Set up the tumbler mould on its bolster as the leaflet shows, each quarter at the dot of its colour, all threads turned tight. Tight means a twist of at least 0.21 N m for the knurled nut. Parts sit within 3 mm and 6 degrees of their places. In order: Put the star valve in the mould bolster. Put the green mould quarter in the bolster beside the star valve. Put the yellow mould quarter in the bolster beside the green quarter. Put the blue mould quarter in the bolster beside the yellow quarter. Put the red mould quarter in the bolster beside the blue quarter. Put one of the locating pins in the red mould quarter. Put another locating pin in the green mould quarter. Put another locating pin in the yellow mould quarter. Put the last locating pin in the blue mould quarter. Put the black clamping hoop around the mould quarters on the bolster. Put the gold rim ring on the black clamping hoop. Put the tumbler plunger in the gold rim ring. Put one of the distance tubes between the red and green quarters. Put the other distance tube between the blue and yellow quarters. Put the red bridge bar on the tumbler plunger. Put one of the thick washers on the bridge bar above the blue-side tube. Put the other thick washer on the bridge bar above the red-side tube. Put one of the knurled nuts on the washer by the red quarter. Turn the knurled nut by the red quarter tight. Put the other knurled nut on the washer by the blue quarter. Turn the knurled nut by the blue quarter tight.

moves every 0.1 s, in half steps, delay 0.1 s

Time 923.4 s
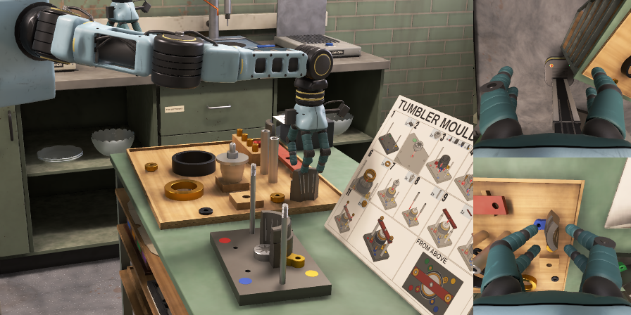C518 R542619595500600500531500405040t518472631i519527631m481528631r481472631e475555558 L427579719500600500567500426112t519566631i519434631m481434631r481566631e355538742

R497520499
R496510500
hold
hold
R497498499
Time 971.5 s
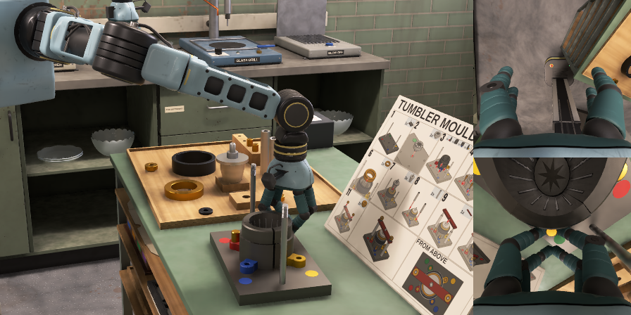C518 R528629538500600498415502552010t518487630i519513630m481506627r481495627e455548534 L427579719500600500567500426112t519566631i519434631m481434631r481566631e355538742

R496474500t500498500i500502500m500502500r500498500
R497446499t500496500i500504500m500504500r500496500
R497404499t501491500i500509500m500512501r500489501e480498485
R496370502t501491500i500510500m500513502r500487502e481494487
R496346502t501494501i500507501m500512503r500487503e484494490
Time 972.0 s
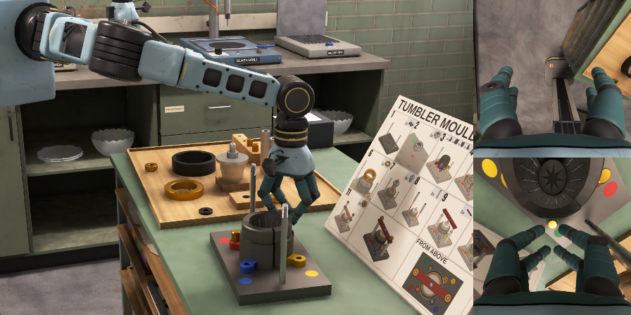C518 R528620538501600498415502552023t518480630i519519630m481512628r481488628e454547533 L427579719500600500567500426112t519566631i519434631m481434631r481566631e355538742

R494338510m500508502
R491346537501494502500m500505501r500495501
R486366573501486502500
R483410614501478502500m500502501
R480454645500472500500
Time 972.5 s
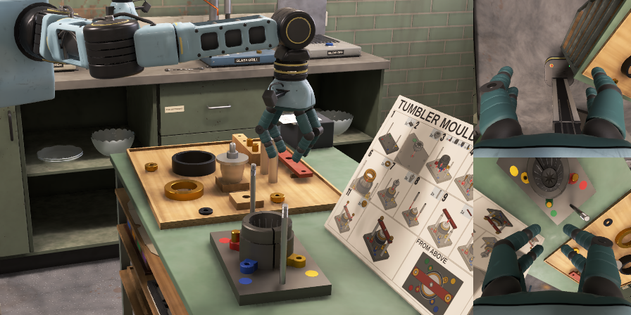C518 R527591545501600498413502549032t519476631i519524631m481523631r481477631e451545532 L427579719500600500567500426112t519566631i519434631m481434631r481566631e355538742

R477492661500470500500
R474512669501468502500r500499500
R473520672503468501500
R474524674503468501500
R474526674503468501500
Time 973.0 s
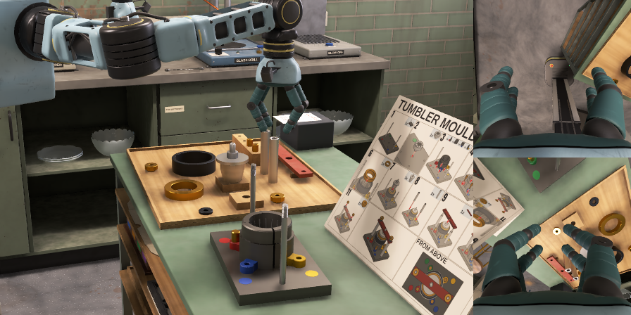C518 R524590576501600498405502530032t519476631i519524631m481524631r481476631e458546536 L427579719500600500567500426112t519566631i519434631m481434631r481566631e355538742

R474526674503468501500
R474526674503468501500
R474526674503468501500e569522589
R474526674503468501500e568520603
R474524674503468501500
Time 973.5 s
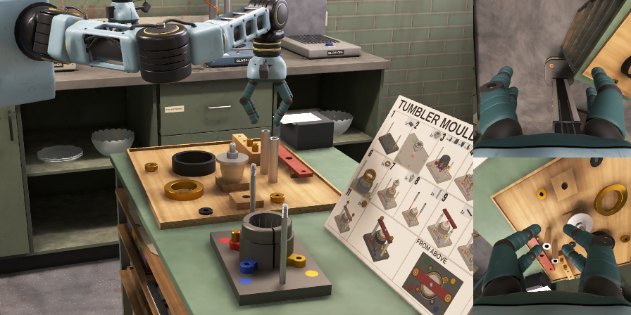C518 R520595610501600499400501509032t519476631i519524631m481524631r481476631e470550549 L427579719500600500567500426112t519566631i519434631m481434631r481566631e355538742

R473524672503468501500
R473522672502468499500
R473524672502468499500
R474526669502468499500
R476540660502470499500
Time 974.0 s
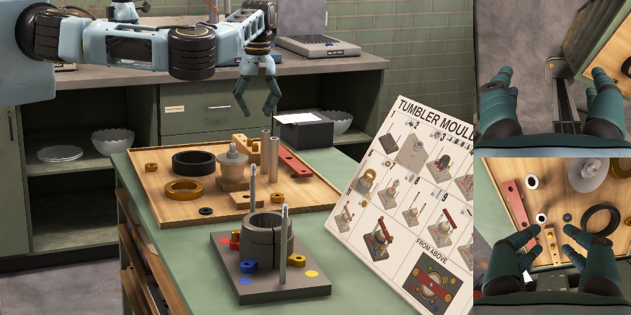C518 R516600643500600499401500488032t519476631i519524631m481524631r481476631e481554572 L427579719500600500567500426112t519566631i519434631m481434631r481566631e355538742

R478556645502472499500
R482572612502478499500
R486580578
R492576544502492499500
R494564520
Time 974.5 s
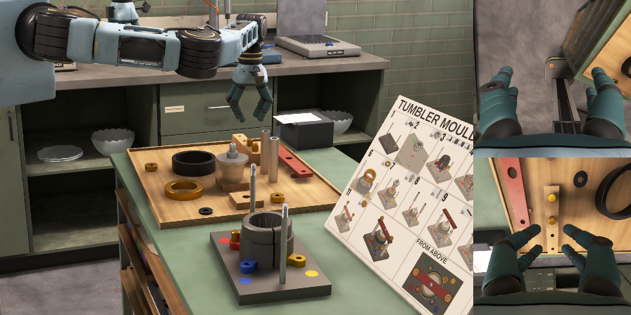C518 R512612668500600499404499472032t519476631i519524631m481524631r481476631e483558596 L426579719500600500567500426112t519566631i519434631m481434631r481566631e355538742

R497540508
hold
hold
R497502499
hold
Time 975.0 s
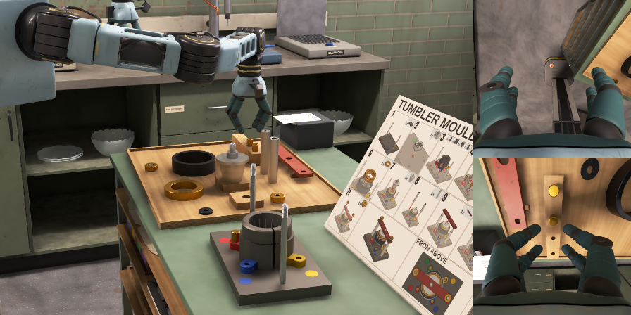C518 R512619670500600500404500471032t519476631i519524631m481524631r481476631e482562599 L426579719500600500567500426112t519566631i519434631m481434631r481566631e355538742

hold
hold
hold
hold
R498498496
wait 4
R496514495
R494528492
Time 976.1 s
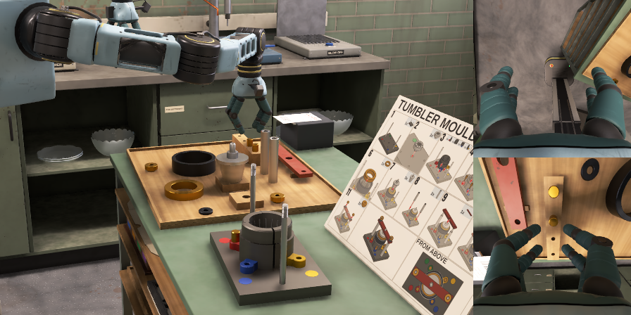C518 R512619669500600500404500471032t519476631i519524631m481524631r481476631e482562599 L426579719500600500567500426112t519566631i519434631m481434631r481566631e355538742

R494538492
R495538494
R496530497
R497522499
hold
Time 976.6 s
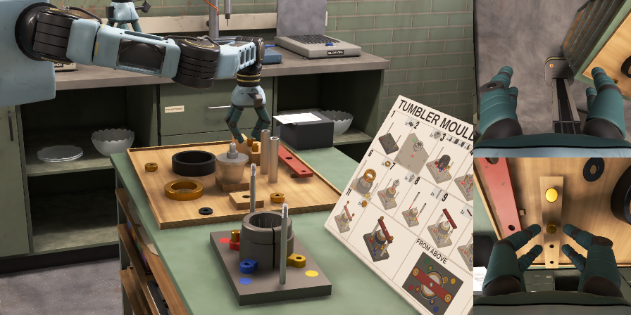C518 R512625668500600500404500471032t519476631i519524631m481524631r481476631e481564598 L426579719500600500567500426112t519566631i519434631m481434631r481566631e355538742

hold
hold
hold
Rt500506500i500494500m500493500r500505501
Rt500512500i500488500m500487500r500511501
Rt500512500i500488500r500511500
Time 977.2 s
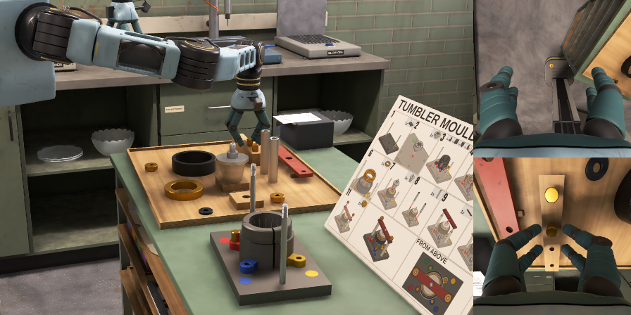C518 R512627668500600500404500471027t519479631i519522631m481521632r481478631e481565598 L426579719500600500567500426112t519566631i519434631m481434631r481566631e355538742

Rt500506500i500494500m500494500r500506500
Ri500498499m500498499r500502499
Rt500507497i500489495m500490495r500510496
Rt500513494i500480491m500481491r500518492
Rt500517491i500475487m500475487r500523488
R497494499
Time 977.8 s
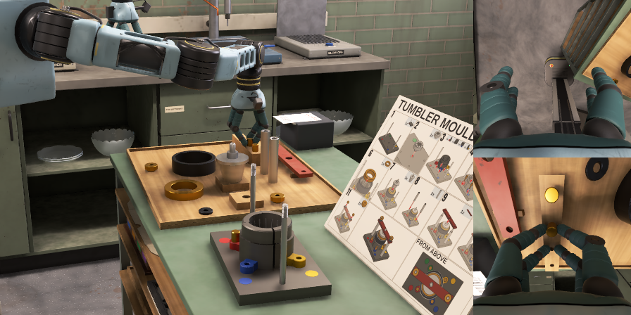C518 R512627668500600500404500471011t519486631i519513631m481507629r481492629e481565598 L426579719500600500567500426112t519566631i519434631m481434631r481566631e355538742

R497472499t500518492i500476488r500517491
R498444496502502499500m500483490
R499408485502508499500
R501384464500518500500i500475487
R505384427500538500500
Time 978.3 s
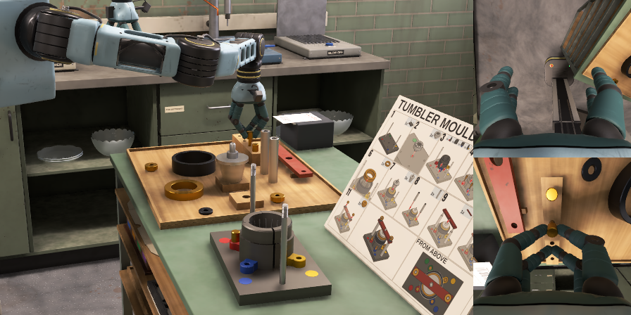C518 R512620668500600500404500472010t519487630i519513631m481505628r481494628e482562597 L426579719500600500567500426112t519566631i519434631m481434631r481566631e355538742

R509400387500560500500
R512432353498576501500
R514456334498586501500
R517480326498590501500
R516496324498592501500
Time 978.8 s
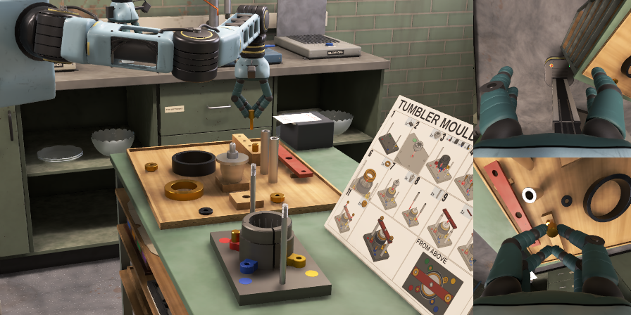C518 R514603648501600501400501510010t519487630i519513631m481505628r481494628e482556577 L426579719500600500567500426112t519566631i519434631m481434631r481566631e355538742

R516506324498594501500
R514512325499594503500
R514518323498594501500
R514522325498592501500
R513528332498590501500
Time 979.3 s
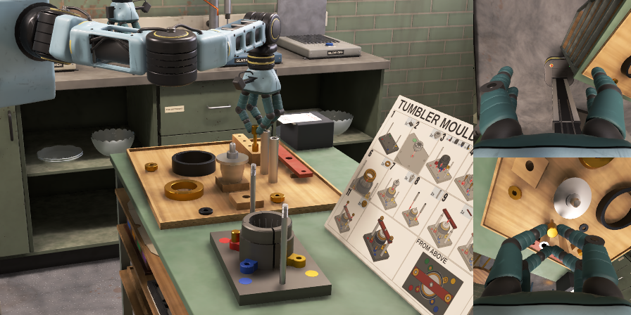C518 R518604613501600501425500566010t519487630i519513631m481505628r481494628e472552551 L427579719500600500567500426112t519566631i519434631m481434631r481566631e355538742

R513532341498584501500
R510536362498574501500
R508540386498560501500
R505540418499542498500
R503538445499528498500
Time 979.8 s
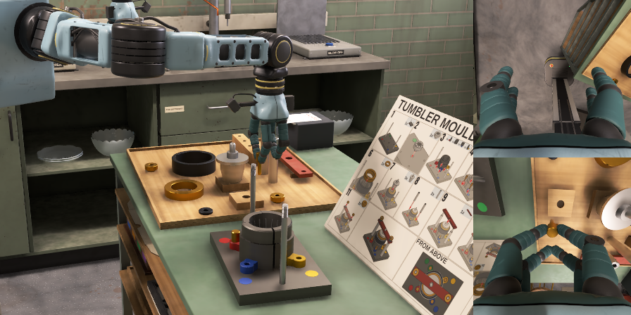C518 R521611584500600500471500596010t519487630i519513631m481505628r481494628e460547538 L427579719500600500567500426112t519566631i519434631m481434631r481566631e355538742

R500526471
R498514487t500514494i500478490m500486493r500513493
Rt500509496i500486494m500493497r500506497
Rt500508498i500488496m500496499r500504499
Ri500488495m500495498
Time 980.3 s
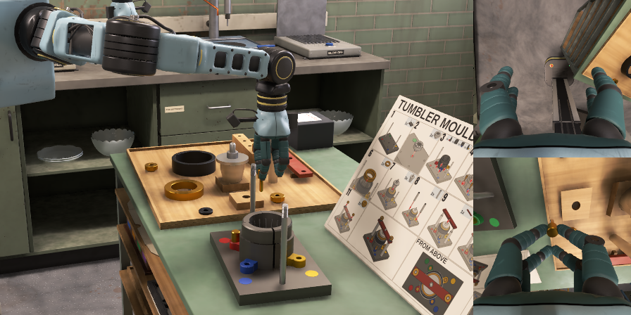C518 R521616577500600500483500598010t519487630i519514631m481505628r481494628e458546536 L427579719500600500567500426112t519566631i519434631m481434631r481566631e355538742

hold
hold
Rt499507497i500489496m500496498r500503498
R496498502m500497499
Rt500506497i500490496m500498499r500502499
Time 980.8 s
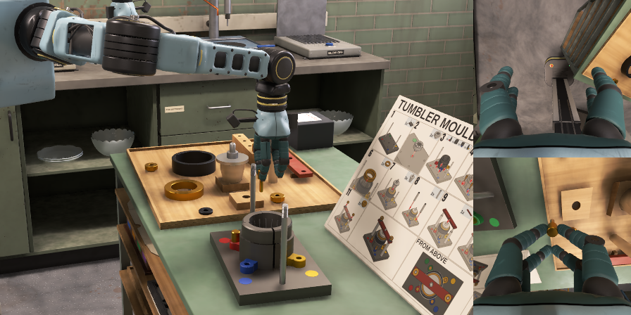C518 R521616577500600500483500598011t519487631i519514631m481506629r481493629e458546536 L427579719500600500567500426112t519566631i519434631m481434631r481566631e355538742

Rr500502499
Rm500497499
Rt500507497i500488495m500496498r500504498
Rt500508497m500495497r500505498
Ri500487495
Rm500495498
B498496500
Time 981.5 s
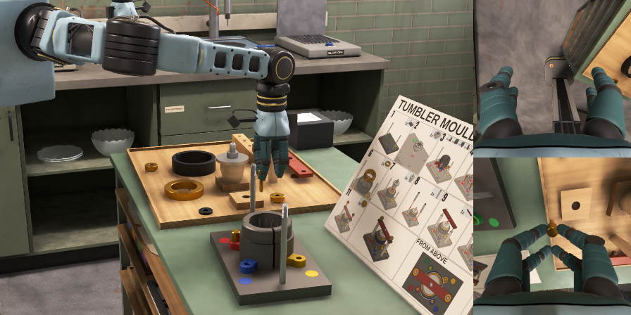C518 R521616577500600500483500598011t519487631i519514631m481505628r481493629e458546536 L427579719500600500567500426112t519566631i519434631m481434631r481566631e355538742

B494486500
B489472500
B484461500
R503504488 B481454500
B480454500
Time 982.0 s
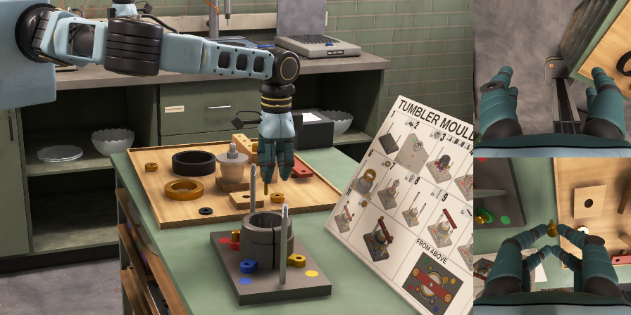C518 R524615568501600499483501598011t519487631i519514631m481505629r481493629e461545526 L430579710500600499567499426112t519566631i519434631m481434631r481566631e358538731

B483460500
B488471500
B495486500
hold
hold
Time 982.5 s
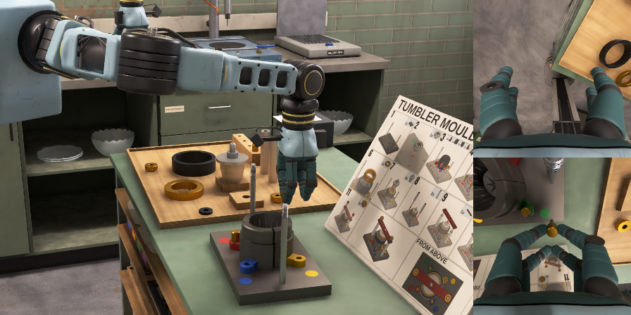C518 R532616547500600500483500598011t519487631i519514631m481505629r481493629e468546508 L437579689500600501567501426112t519566631i519434631m481434631r481566631e364538713

hold
hold
hold
hold
hold
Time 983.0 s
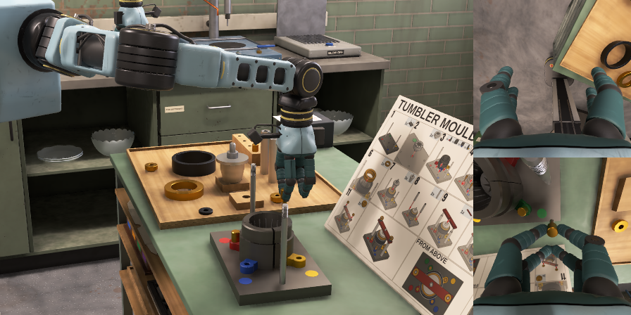C518 R531616549500600500483500598011t519487631i519514631m481505629r481493629e468546508 L437579690500600500567500426112t519566631i519434631m481434631r481566631e365538714

hold
hold
hold
hold
R504480489500506500500
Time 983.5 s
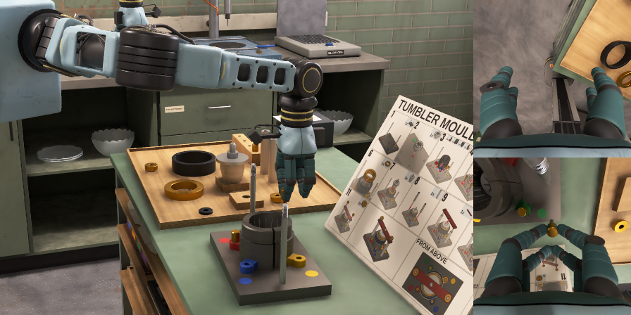C518 R531616549500600500483501598011t519487631i519514631m481505629r481493629e468546508 L437579691500600500567500426112t519566631i519434631m481434631r481566631e365538714

R514464478500512500500
R536458450500530500500
R555464419500546500500
R554478386500564500500
R540490364499574498500t500510496i500484493m500492496r500507496
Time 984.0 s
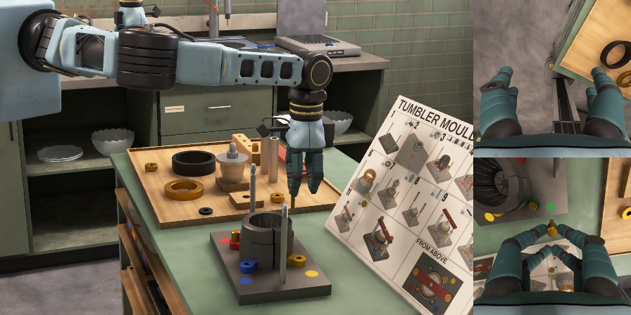C518 R536611543500600500495500600011t519487631i519514631m481505629r481493629e468545508 L437579691500600500567500426112t519566631i519434631m481434631r481566631e365538714

R506498358499576498500t500511496i500482492m500490495r500510495
R475504363499570498500t500513495i500480491m500488494r500512494
R460518388497558499500i500478490m500487493r500513494
R459532413497544499500e467492478
R472542445498528501500t500511496i500482492m500491495r500509496e484500490
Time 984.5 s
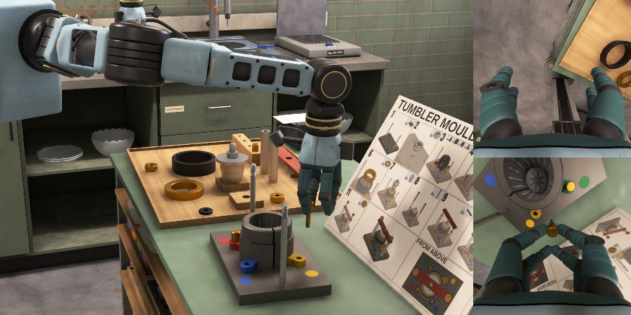C518 R538611517500600500541500591010t519487631i519514631m481505628r481493628e463542505 L437579690500600500567500426112t519566631i519434631m481434631r481566631e365538714

R483542468500516500500t500509497i500485494m500493497r500506497
R491532486t500511496i500483493m500491496r500509496
Rt500509497i500486494m500494497r500506497
Rt500507497i500488495m500496498r500504498
hold
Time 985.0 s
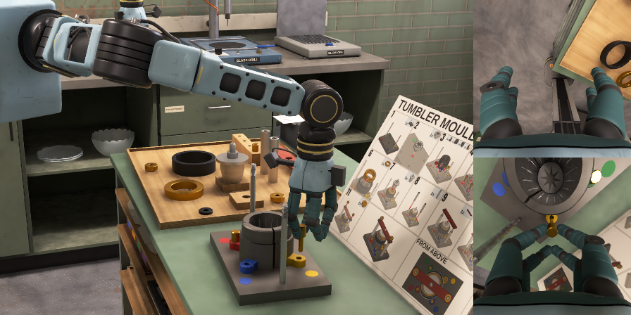C518 R535618510500600500552500585011t519487631i519514631m481505629r481493628e461542503 L437579690500600500567500426112t519566631i519434631m481434631r481566631e365538714

Ri500489496r500503499
Rm500496498
Rt500508497i500488495m500495498r500505498
hold
hold
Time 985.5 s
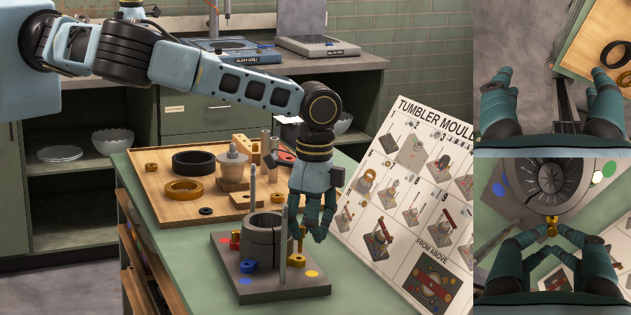C518 R535619510500600499552500585011t519487631i519514631m481505629r481493629e461542503 L437579690500600500567500426112t519566631i519434631m481434631r481566631e365538714

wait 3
R496500500502500499500
R493504499505500497500
R493508499
R495510498
R496512500502500499500
R497514499
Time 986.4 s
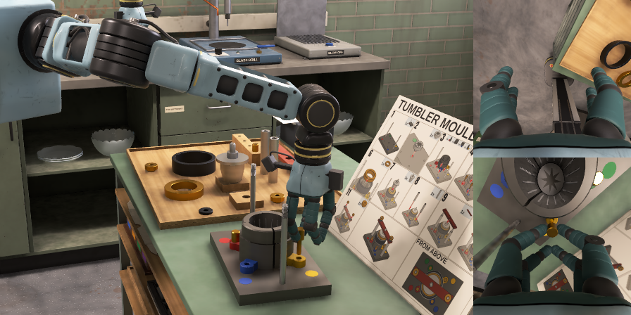C518 R534620510501600502552498585011t519487631i519514631m481505629r481493629e461542503 L437579690500600500567500426112t519566631i519434631m481434631r481566631e365538714

R496514500
R496514500
R496512500
R497512499
R497514499
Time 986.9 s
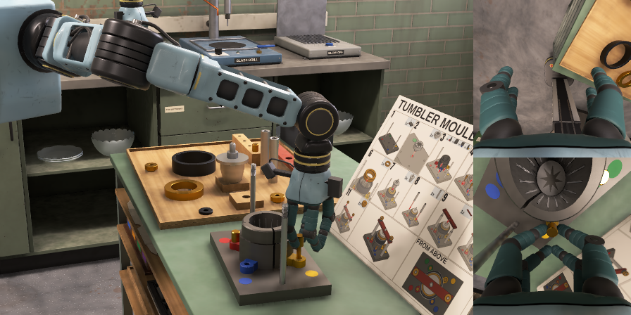C518 R534623510501600502552498585011t519487631i519514631m481505629r481493629e461543503 L437579690500600500567500426112t519566631i519434631m481434631r481566631e365538714

R497514499
R497514499
R497512499
R497512499
R496512500
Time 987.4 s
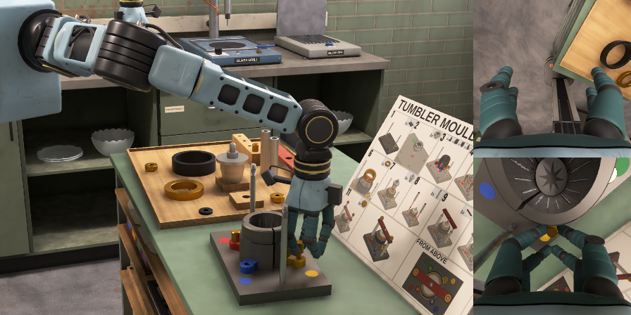C518 R534626510501600502552498585011t519487631i519514631m481505629r481493629e462543504 L437579690500600500567500426112t519566631i519434631m481434631r481566631e365538714

R496512500
R496510500
hold
hold
hold
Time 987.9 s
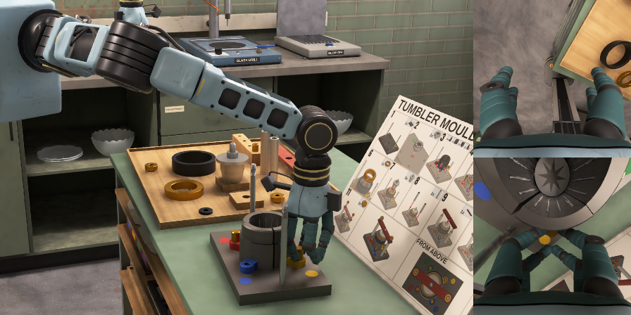C518 R534629510501600502552498585011t519487631i519514631m481505629r481493629e463544504 L437579691500600500567500426112t519566631i519434631m481434631r481566631e365538714

Ri499487495
hold
hold
Rt500504499i500493498m500498499r500502499
R498494501t500501500i500501500m500501500r500501500
R497472499t500498500i500502500m500502500r500498500
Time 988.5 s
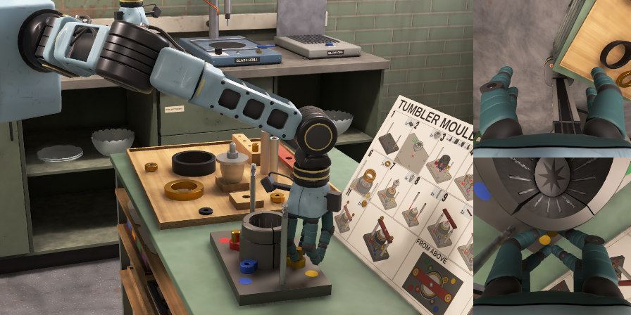C518 R534629509501600502552498585011t519487631i519514631m481505629r481493629e463544504 L437579690500600500567500426112t519566631i519434631m481434631r481566631e365538714

R496444502t500496500i500504500m500504500r500496500
R496404511500494500500t500489500i500510500m500513501r500488501
R492376526500488500500i500509500m500515502r500487502e473484486
R488374563500470500500t500494500i500506500r500488502
R483388599500450500500m500508501
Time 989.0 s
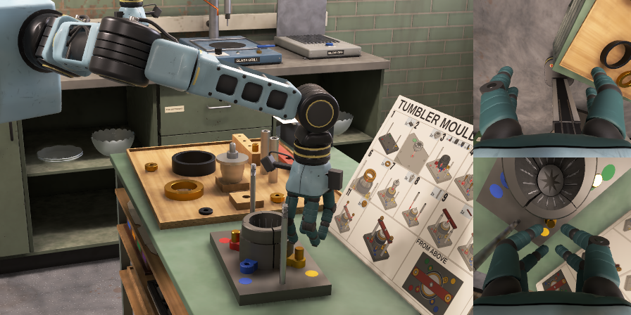C518 R534617511501600502550498586029t519478631i519522632m481516630r481484630e460541503 L437579690500600500567500426112t519566631i519434631m481434631r481566631e365538714

R477422635500432500500
R475452658500422500500r500498500
R475476671498416501500
R473486677499412503500m500501500r500499500
R471490677500412500500
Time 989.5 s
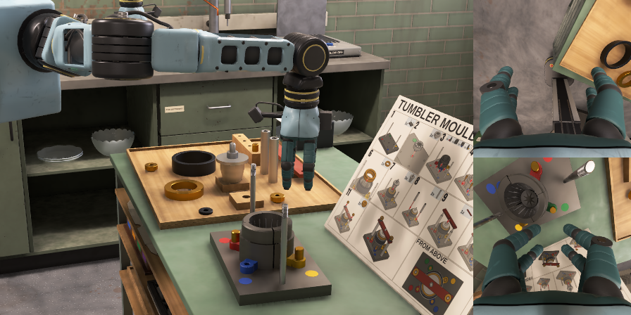C518 R531602536501600502511498599032t519476631i519524632m481523631r481477631e461541503 L437579691500600500567500426112t519566631i519434631m481434631r481566631e365538713

R471490677501412502500
R470490676502412499500
R470490676500412500500
R470490676502412499500
R473490677502414499500e579548606
